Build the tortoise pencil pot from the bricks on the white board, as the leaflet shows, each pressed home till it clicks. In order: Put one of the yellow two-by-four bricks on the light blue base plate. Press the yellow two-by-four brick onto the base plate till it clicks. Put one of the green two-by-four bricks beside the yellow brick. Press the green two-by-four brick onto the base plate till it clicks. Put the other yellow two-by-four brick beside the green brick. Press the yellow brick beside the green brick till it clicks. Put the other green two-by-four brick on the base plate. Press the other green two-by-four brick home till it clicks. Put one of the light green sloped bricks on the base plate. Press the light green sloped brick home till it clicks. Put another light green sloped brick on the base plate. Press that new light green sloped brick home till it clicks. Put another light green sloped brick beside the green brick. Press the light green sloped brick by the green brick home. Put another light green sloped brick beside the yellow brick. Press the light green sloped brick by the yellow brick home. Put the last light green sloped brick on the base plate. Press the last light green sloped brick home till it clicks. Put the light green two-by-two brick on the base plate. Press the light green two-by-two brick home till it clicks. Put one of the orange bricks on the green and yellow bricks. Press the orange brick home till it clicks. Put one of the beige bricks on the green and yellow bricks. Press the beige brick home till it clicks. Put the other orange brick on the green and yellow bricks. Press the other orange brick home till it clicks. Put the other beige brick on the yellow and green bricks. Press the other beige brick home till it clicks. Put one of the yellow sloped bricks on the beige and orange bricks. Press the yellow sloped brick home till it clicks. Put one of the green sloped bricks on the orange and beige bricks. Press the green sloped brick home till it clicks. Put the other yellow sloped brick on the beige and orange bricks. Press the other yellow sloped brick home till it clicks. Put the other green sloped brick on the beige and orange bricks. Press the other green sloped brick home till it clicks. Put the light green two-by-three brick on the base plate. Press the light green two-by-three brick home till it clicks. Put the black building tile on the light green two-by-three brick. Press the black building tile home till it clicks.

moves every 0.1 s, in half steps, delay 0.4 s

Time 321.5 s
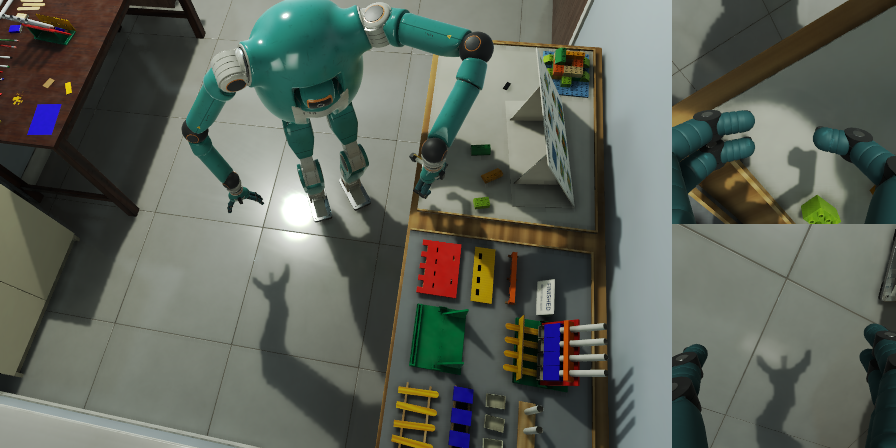C565 R351990499499600500595501530126t500425646i512574647m488574647e340859510 L543869447504600507567492573043t500531630i512471631m488470630e571774502

hold
L500500502
hold
L500500502
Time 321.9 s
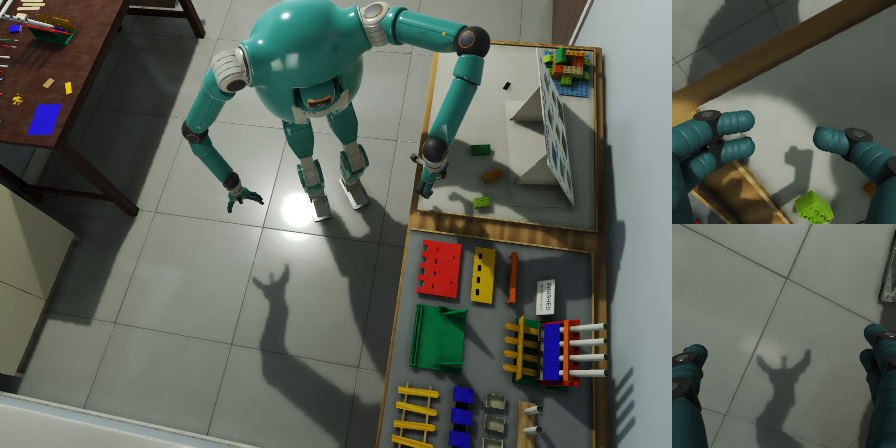C565 R350990500499600500595501530126t500425646i512574647m488574647e340859510 L544869447505600506565492576043t500531630i512471631m488470630e569770501

hold
hold
hold
Lt500505504i500492508m500492508
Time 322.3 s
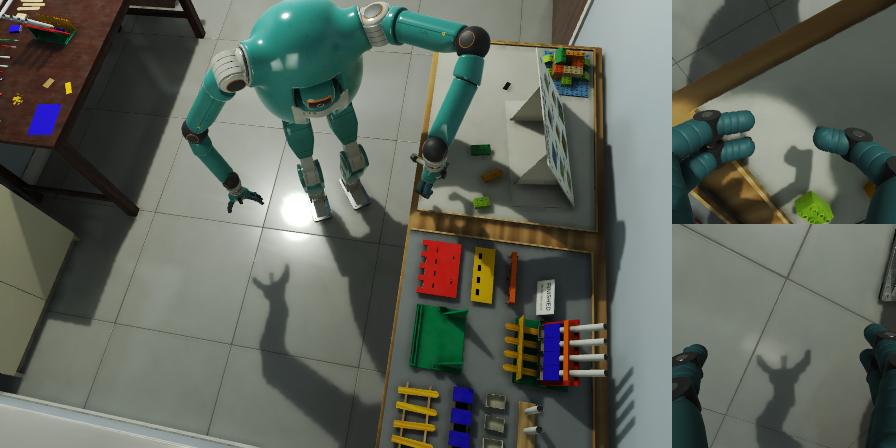C565 R350990499499600500595501530126t500425646i512574647m488574647e340859510 L544869447506600506565492575043t500531630i512471631m488470630e569770501

Lt500509510i500488514m500488514
Lt500512514
Lt500508510i500493508m500494508
Lt500504505m500498503
Lt500502501i500499501
Lt500500499
Lt500501500
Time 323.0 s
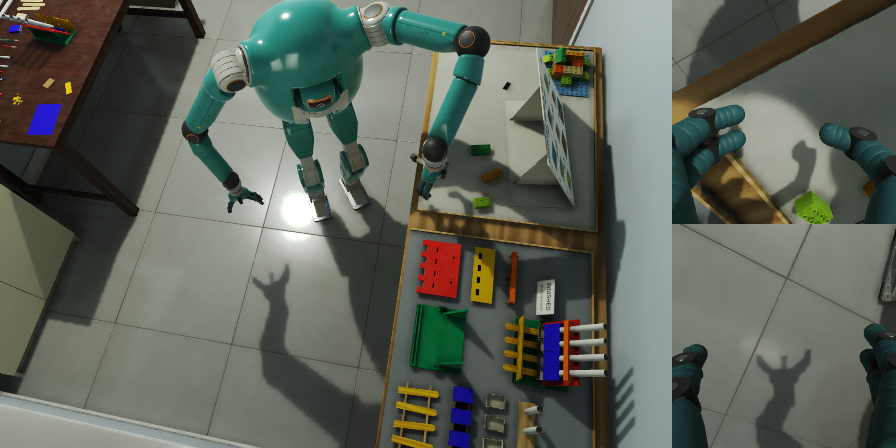C565 R350990499499600500595501530126t500425646i512574647m488574647e340859510 L544869448506600506565492575062t500539639i512460643m488459642e569770501

hold
Lt500501500
hold
hold
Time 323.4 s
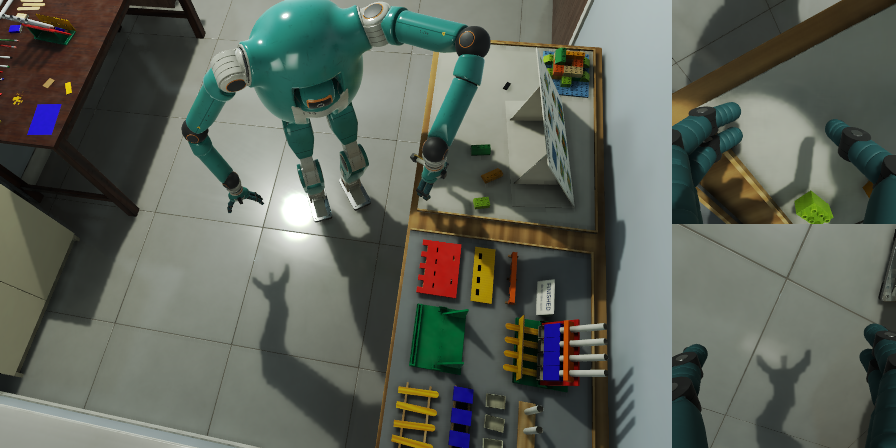C565 R350990499499600500595501530126t500425646i512574647m488574647e340859510 L544869448506600506565492575069t500544644i512457645m488457645e569770501

L501476504500502502500t500505501i500495501m500495501
L507452509500506502500
L528438528498516502500
L552438551496524503500
L571450568496532503500
L580468577499536504500
L583486581499538504500e535504612
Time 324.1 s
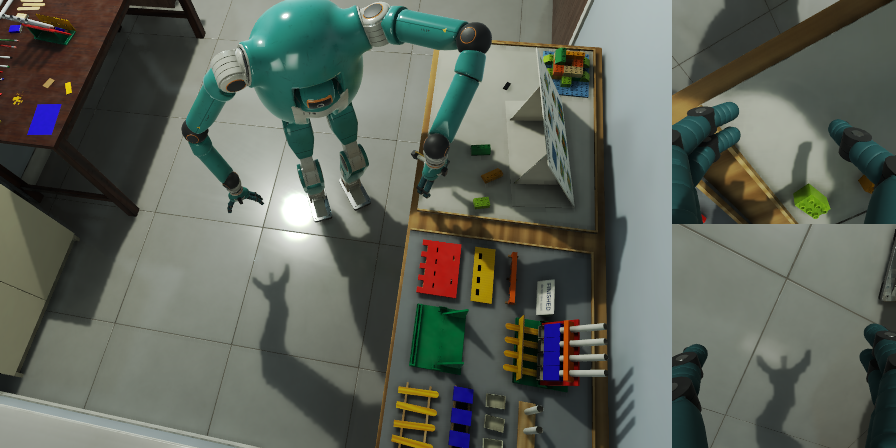C565 R350990499499600500595501530126t500425646i512574647m488574647e340859510 L545864448505600506567492574077t500548645i512454646m488454646e570767504

L583498581497538505500
L576508574499532504500
L566516563501524504500
L547518544500516502500
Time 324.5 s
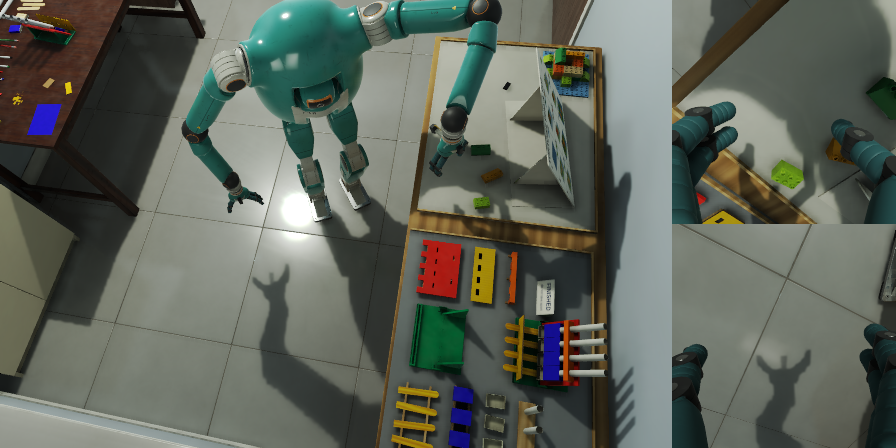C565 R350990500499600500595501530126t500425646i512574647m488574647e340859510 L559853461503600502581496558079t500549645i512453646m488452646e579765525

L528520528500510500500
L512512514
L505504503
hold
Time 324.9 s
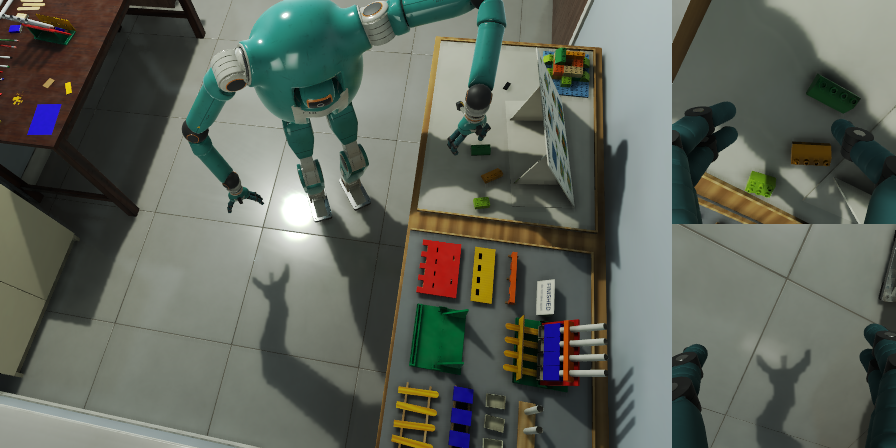C565 R350990500499600500595501530126t500425646i512574647m488574647e340859510 L575854477500600500593500537079t500549645i512453646m488452646e584768546

hold
L483498478
L463494455
L441488430
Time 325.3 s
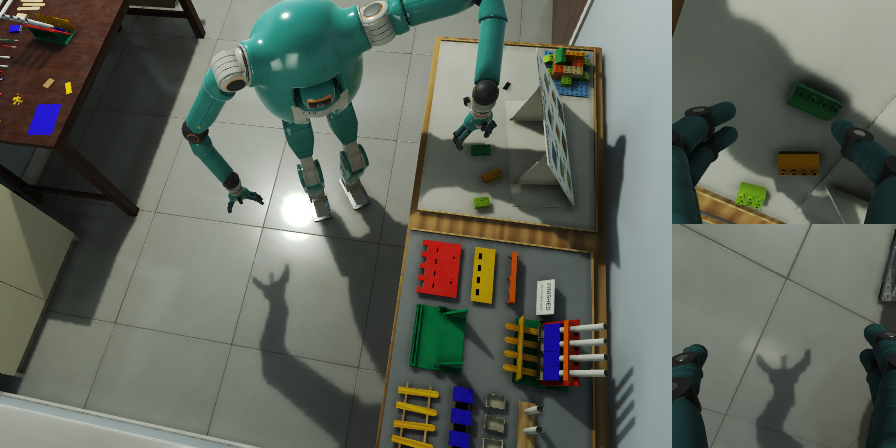C565 R350990499499600500595501530126t500425646i512574647m488574647e340859510 L579857481500600500594500533079t500549645i512453646m488452646e584769550

L429486416e482478404
L428492412
L436498421
L451508443
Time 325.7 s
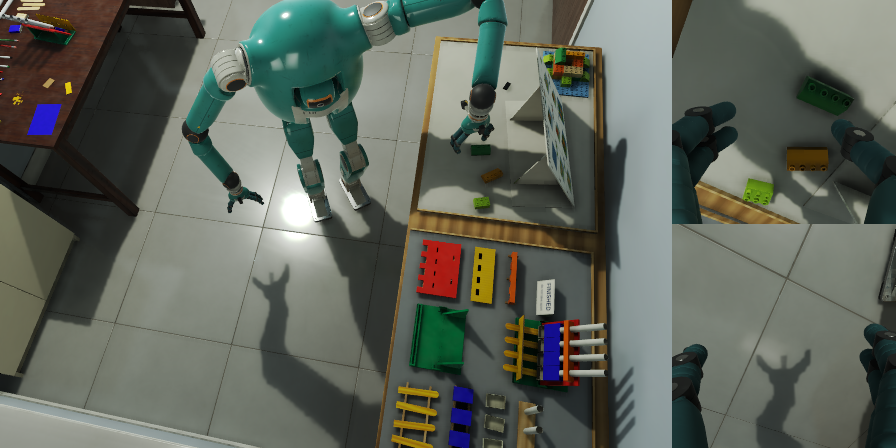C565 R350990500499600500595501530126t500425646i512574647m488574647e340859510 L575856476500600500594500533079t500549645i512453646m488452646e584768545

L468514464
L485512484
hold
L502500500
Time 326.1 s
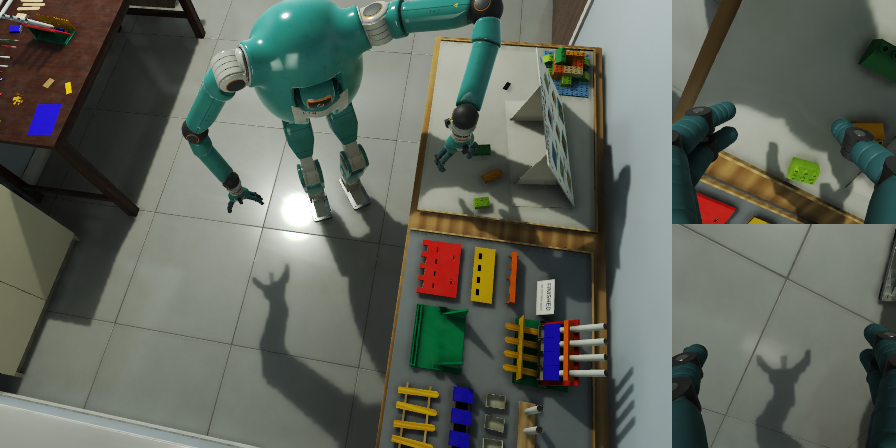C565 R350990499499600500595501530126t500425646i512574647m488574647e340859510 L560855459500600501594500533079t500549645i512453646m488452646e579765524

hold
hold
B499503500
B498509499
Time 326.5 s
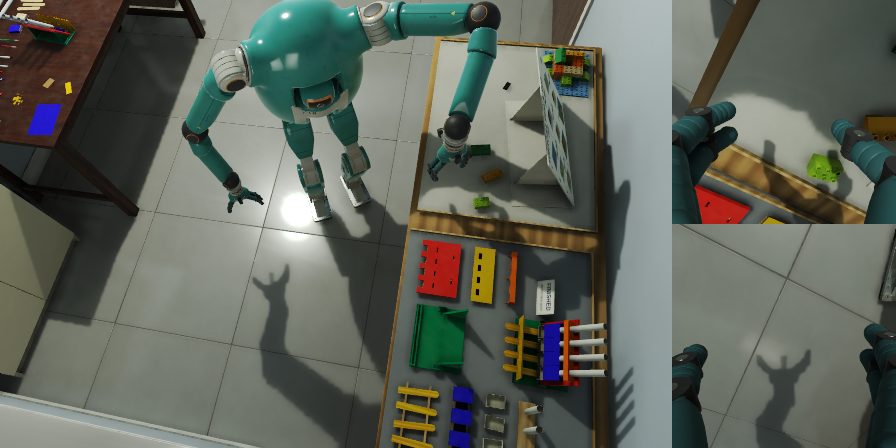C565 R350990499499600500595501530126t500425646i512574647m488574647e340859510 L556857454500600500594500533079t500549645i512453646m488452646e577766518

B496515499
B494521498
B493526498
B493530498
B492533498
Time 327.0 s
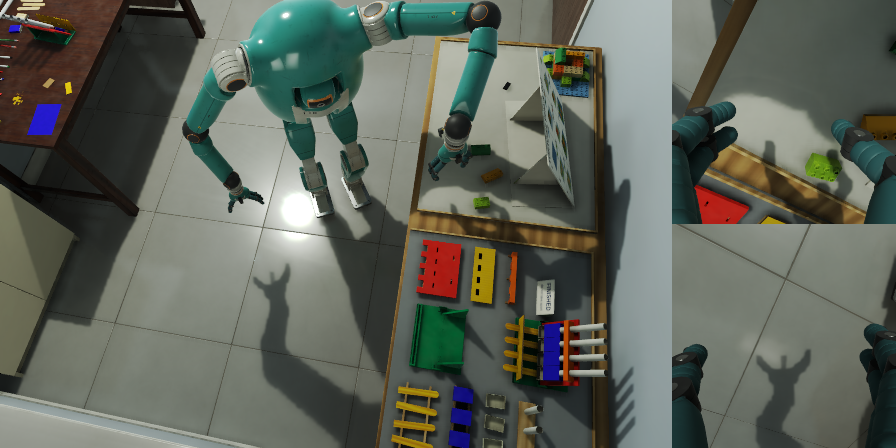C565 R352991500499600500595500530126t500425646i512574647m488574647e341859511 L557857454500600500594500533079t500549645i512453646m488452646e578766519

B491535497
B491536497
B491535498
B491533498
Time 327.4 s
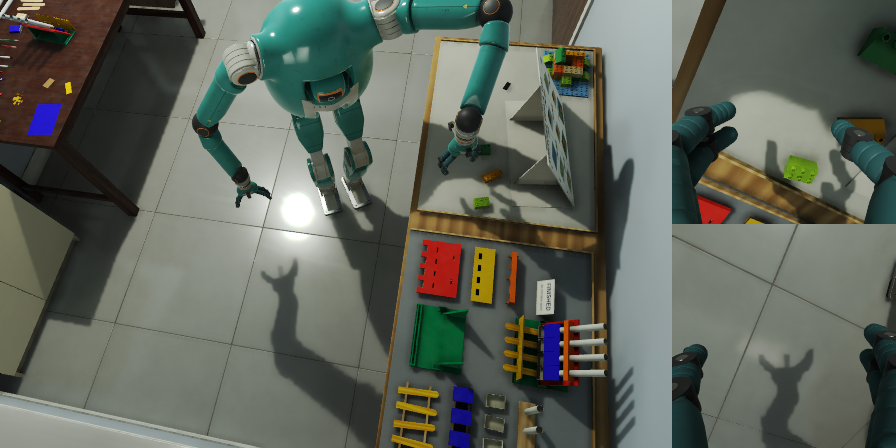C565 R361991507499600500596501529126t500425646i512574647m488574647e350859517 L566857460500600500594500533079t500549645i512453646m488452646e588766524

B492530498
B493526498
B495522498
B496516499
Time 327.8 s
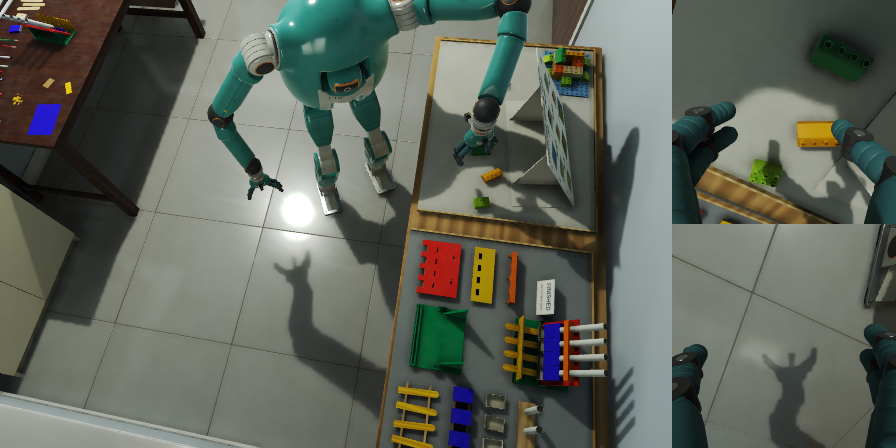C565 R374990516499600500596501529126t500425646i512574647m488574647e363859526 L579857467500600500595500532079t500549645i512453646m488452646e601766531

B497510499
hold
hold
hold
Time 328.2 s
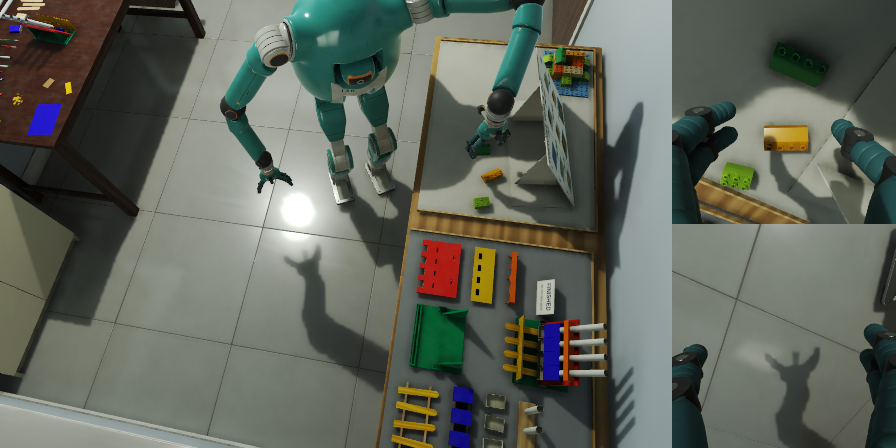C565 R384990522499600500596501528126t500425646i512574647m488574647e373859533 L589857473500600500595500531079t500549645i512453646m488452646e611766537

hold
hold
hold
hold
